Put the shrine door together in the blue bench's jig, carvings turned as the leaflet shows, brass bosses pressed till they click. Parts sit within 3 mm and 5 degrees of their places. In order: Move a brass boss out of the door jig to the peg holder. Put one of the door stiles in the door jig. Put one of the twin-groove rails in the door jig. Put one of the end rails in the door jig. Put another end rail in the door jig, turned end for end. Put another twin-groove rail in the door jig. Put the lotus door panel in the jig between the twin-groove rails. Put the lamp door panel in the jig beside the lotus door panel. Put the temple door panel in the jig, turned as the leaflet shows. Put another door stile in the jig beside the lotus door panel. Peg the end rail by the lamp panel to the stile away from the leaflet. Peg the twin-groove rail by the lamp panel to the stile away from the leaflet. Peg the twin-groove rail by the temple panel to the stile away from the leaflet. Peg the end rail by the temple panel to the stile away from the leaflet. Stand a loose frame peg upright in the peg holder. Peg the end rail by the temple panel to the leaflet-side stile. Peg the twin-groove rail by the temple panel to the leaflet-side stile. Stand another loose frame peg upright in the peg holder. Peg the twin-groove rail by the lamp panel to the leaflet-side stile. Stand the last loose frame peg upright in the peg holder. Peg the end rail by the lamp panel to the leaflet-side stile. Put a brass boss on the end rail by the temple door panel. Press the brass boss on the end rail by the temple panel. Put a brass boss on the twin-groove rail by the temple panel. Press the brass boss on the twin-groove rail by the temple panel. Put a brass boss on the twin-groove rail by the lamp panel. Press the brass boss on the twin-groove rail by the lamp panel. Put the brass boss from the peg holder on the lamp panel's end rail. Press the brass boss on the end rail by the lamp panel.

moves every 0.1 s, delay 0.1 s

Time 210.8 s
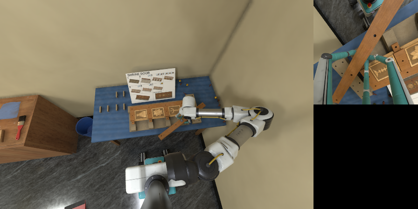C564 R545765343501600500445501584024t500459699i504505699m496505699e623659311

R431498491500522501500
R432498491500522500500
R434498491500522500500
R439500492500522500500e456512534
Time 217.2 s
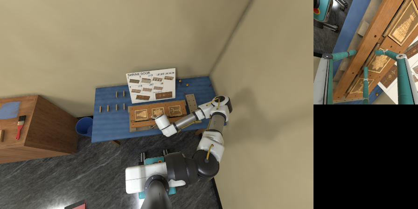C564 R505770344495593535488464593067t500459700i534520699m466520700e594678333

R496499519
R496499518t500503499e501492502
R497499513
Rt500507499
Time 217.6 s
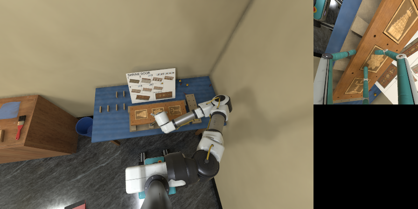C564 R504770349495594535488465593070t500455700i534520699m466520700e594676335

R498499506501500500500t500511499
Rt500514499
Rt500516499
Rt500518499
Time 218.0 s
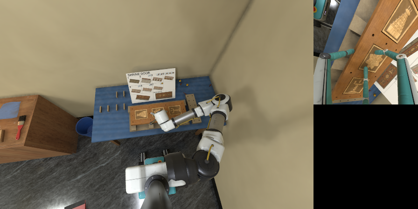C564 R504770350495594534487466593071t500453700i534520699m466520700e593675335

Rt500519499
Rt500520499
Rt500521498
Rt500522498
Rt500523498
Rt500524497
R499499502
R500498494t500524497
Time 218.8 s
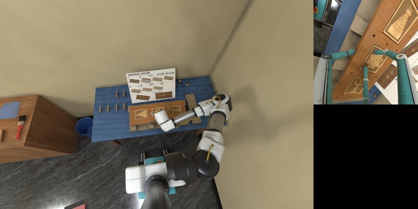C564 R504770350495594533487466593069t500456700i534520699m466520700e593675335

R501491489t500505499i495497500m505497500
R500478491t500498499i491494500m510494500
R500470494t500494500i490494500m511494500
R499469495i490494500m511494500e506482501
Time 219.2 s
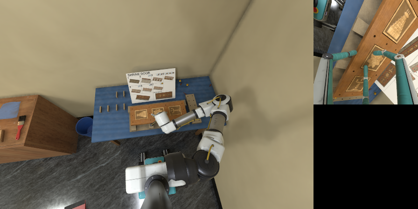C564 R505765346495593535488464593054t500458699i526515700m475515700e595674334

R499476496i490494500m511494500
R499485498t500505500i496498499m504497499
Rt500520497i482490493m518489493
Rt500504500i497498500m502499500
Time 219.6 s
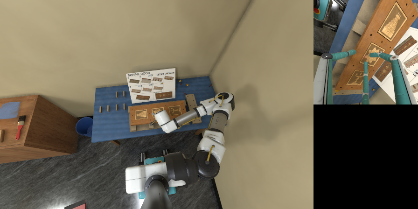C564 R505759346495593535488464593039t500460700i517510699m484509699e595671334

Rt500502501i500500502
Rt500503501
Rt500512500m498501501
R499499499t500512500
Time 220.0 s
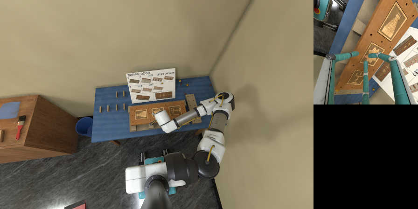C564 R505759346495593535488464593027t500473699i514508699m486508699e595670334

Rt500508500i498499500m502499500
Rt500515495i480488492m521488492
Rt500503500i501500500m499500500 B501501496
Rt500500501 B504504484
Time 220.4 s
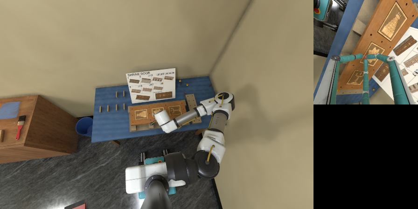C564 R505759346495593535488464593003t500487697i506502696m495502697e595670334

B507509466
B511514451
B513517442
B514517441
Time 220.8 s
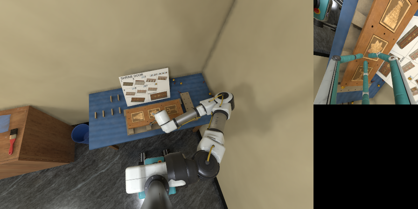C564 R504759346495593535488464593020t500484699i514508699m486508699e593671335

B512515446
B509511459
B505506476
hold
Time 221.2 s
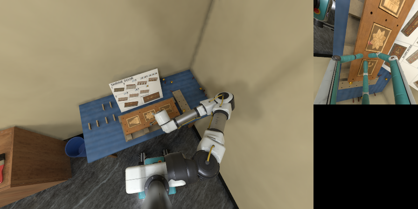C564 R506759346495593535487464593020t500484699i514508699m486508699e597670335

hold
hold
hold
hold
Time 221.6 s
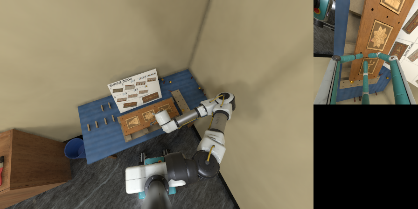C564 R505759346495593535488464593020t500484699i514508699m486508699e596670334

hold
R508499501500498499500
R521500503499496498500
R538501507498494497500
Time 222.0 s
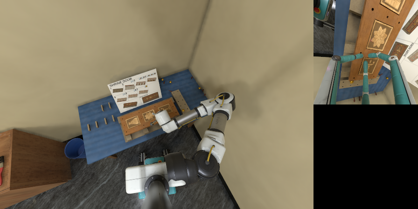C564 R508759346495594535486465592020t500484699i514508699m486508699e599670333

R550501509497492496500e549483466
R559501512497491495500e553480459
R563501512497490495500e552478454
R564502513497489494500
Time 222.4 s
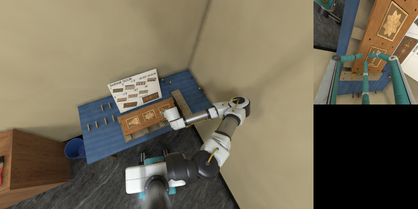C564 R524760350497595532476468592020t500484699i514508699m486508699e611666324

R563502513497489494500
R563502513497489494500e540496447
R563501513497489494500e536498447
R564501512497490494500e530495451
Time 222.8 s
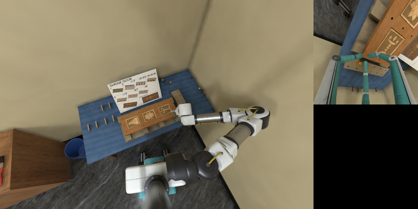C564 R548762355499596527461474588020t500484699i514508699m486508699e629661304

R564501512497489494500
R563502513497490494500
R563502513497489494500
R563502513497489494500
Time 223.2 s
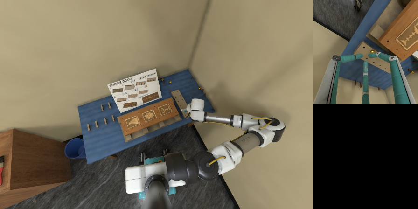C564 R570763360502597524448481583020t500484699i514508699m486508699e636659290

R564501513497489494500
R564501512497490494500
R564501512497490494500
R563501513497489494500
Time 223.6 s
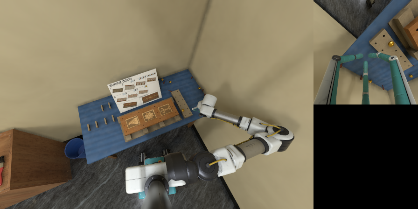C564 R593763365505598521437487577020t500484699i514508699m486508699e639658281

R563502513497489494500
R562505513497489494500
R559508512497489494500
R551514511497490494500
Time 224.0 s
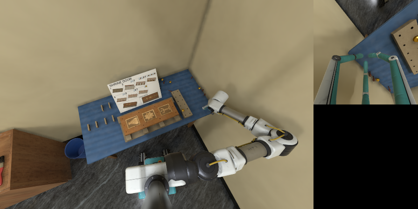C564 R614766369509598518427494568020t500484699i514508699m486508699e640658278

R541518511498491495500
R528522508498493496500
R517521506499495497500e496501516
R508514503e496500513
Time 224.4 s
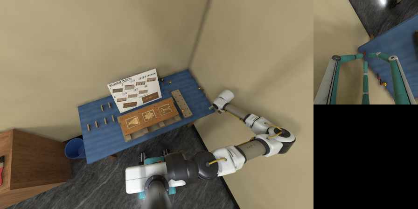C564 R626773373512598516421500561020t500484699i514508699m486508699e638659282

R502506501
hold
hold
hold
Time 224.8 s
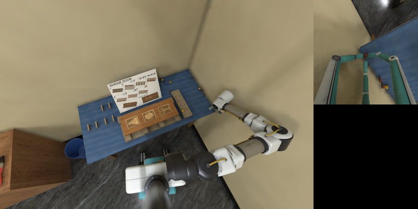C564 R627775373513598516420500560020t500484699i514508699m486508699e638659283

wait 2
R500505500
R500511501
R501516502
R500515503
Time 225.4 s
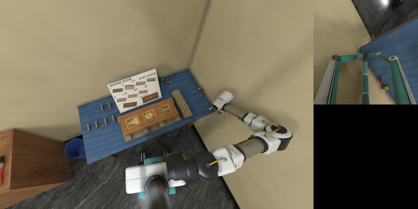C564 R627778374513598516420500560020t500484699i514508699m486508699e637659285

R501510501
hold
hold
Rt500502500i498500500m502499500
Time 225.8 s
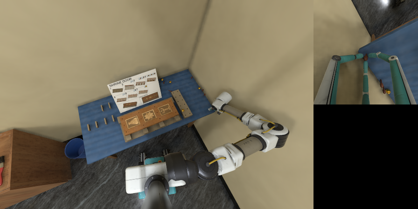C564 R628781374513598516420500560020t500484699i514508699m486508699e637660287

Rt500504500i496498500m504498500
Rm504498500
Rt500504500i496498500m504498500
Rt500504500i500501500m505498500
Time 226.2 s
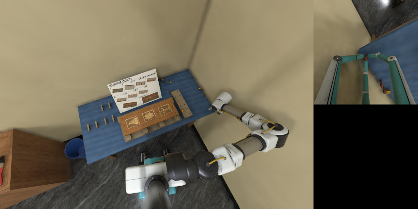C564 R628781374513598516420500560012t500487699i511506699m489506700e637660287

Rt500502499i496498498m505498498
Rt500506497i489493495m511494495
Rt500508497i487492495m512492495
Rt500508497m510493495
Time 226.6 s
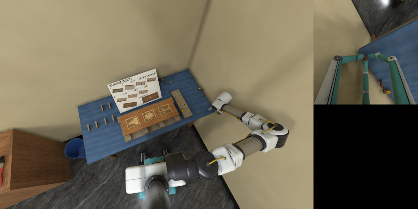C564 R628781374513598516420500560010t500489699i511505699m491505699e637660287

Ri488494496
Rt500508497m511494495
hold
Rt500509497i487493495m512493495
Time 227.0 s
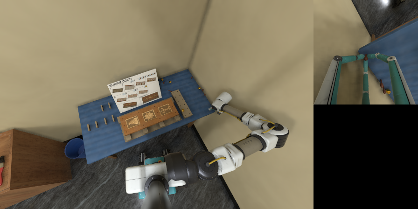C564 R628781374513598516420500560009t500489698i510506699m491505699e637660287

hold
hold
R494490498i486492494m513492495
R487482497500501500500t500510497
R469478495500503500500i485492494
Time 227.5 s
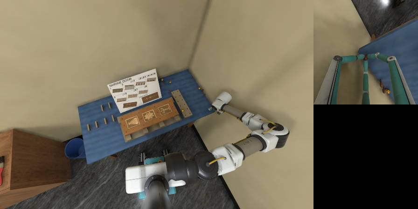C564 R626779374513598516420500561009t500489698i510506699m491505699e637659286

R452479492500504500500m514492494
R438482489499505500500i485491494m515492494
R433483489499506500500
R431484488499506501500t500511496
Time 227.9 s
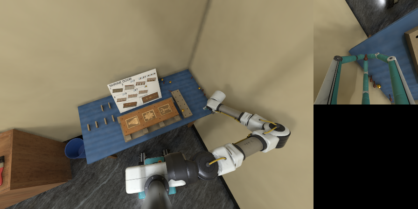C564 R608773371514598515424501565009t500489698i510506699m491505699e636659288

R430483489499506501500i484491493m515491493
R431483488499506501500m516491493
R431483489500506501500
R431484488499506501500e484499531
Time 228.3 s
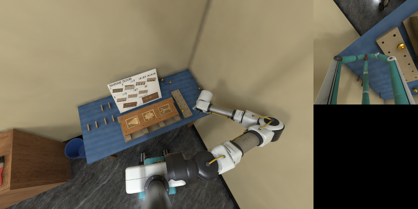C564 R585767367514598514429500570009t500489698i510506699m491505699e632660296

R431484488499506501500e480499535
R431484488499506501500e476496539
R431484489499506501500
R432485489499506501500
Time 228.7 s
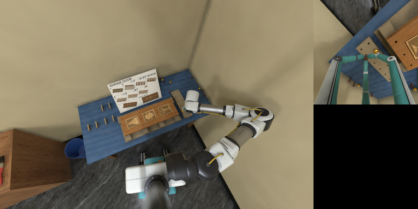C564 R562762363514598512434500575009t500489698i510506699m491505699e624659310

R436487490499506501500
R448494491
R462500493
R479502496500501501500
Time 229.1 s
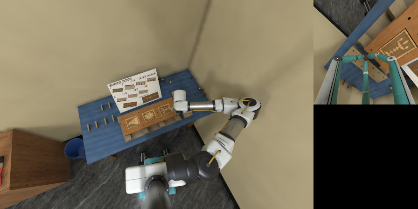C564 R544759360514598510438500579009t500489698i510506699m491505699e615659321

hold
hold
R499499499
hold
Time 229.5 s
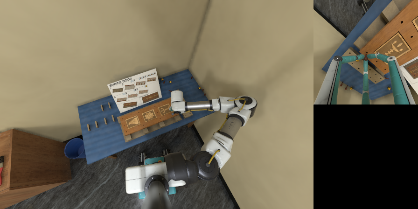C564 R541760360513599510439500579009t500489698i510506699m491505699e613660322

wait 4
R500503499499500503500
R500507500497500506500
R501509500
R500507500
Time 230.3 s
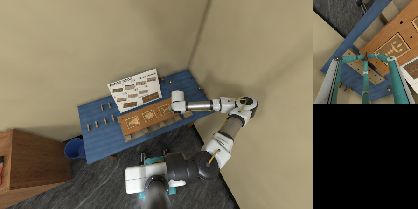C564 R541762360509599508439499579009t500489698i510506699m491505699e615661321

R499506499
R499506499500500501500
hold
R500502499
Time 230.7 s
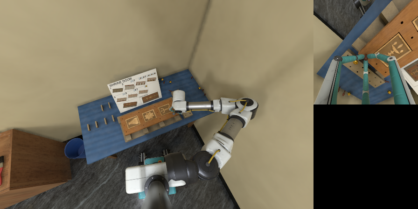C564 R541764360507599507439499579009t500489698i510506699m491505699e615662320

hold
hold
hold
R499503499
